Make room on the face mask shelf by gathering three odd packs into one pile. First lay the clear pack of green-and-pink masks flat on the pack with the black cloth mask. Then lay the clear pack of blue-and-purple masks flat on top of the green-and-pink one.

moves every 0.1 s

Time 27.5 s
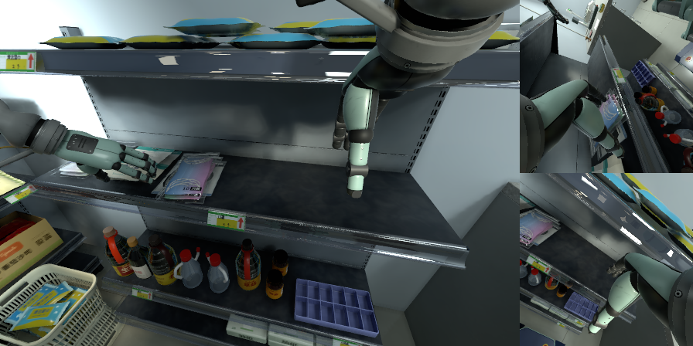C532 R527530308501600500521500598096t515488623i521606624m504606625r487607622e601491266 L420564348503586551400503501094t515508624i521399626m504399625r487399621e358536254

L495499493
hold
hold
hold
R499499498
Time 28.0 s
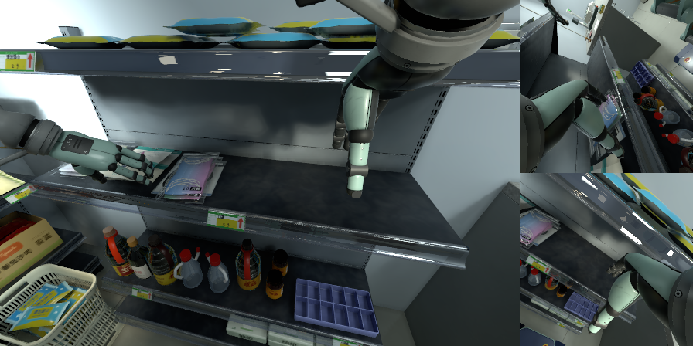C532 R527530308501600500521500598096t515488623i521606624m504606625r487607622e601491266 L419564347503586550400503501094t515508624i521399626m504399625r487399621e358535252

hold
L498500498
hold
hold
hold
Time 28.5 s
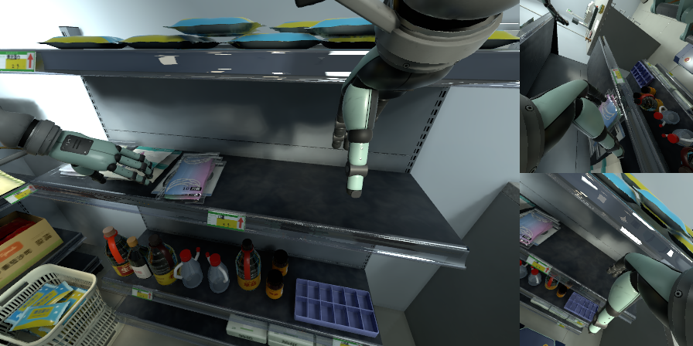C532 R527530308501600500521500598096t515488623i521606624m504606625r487607622e601491266 L419564347503586550400503501094t515508624i521399626m504399625r487399621e358535252

hold
hold
hold
hold
hold
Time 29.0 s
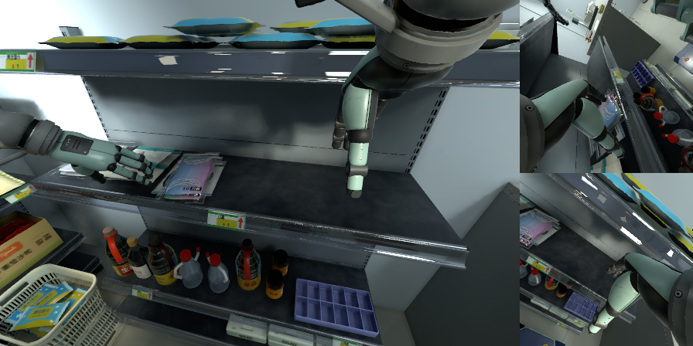C532 R527530308501600500521500598096t515488623i521606624m504606625r487607622e601491266 L419564347503586550400503501094t515508624i521399626m504399625r487399621e358535252

done
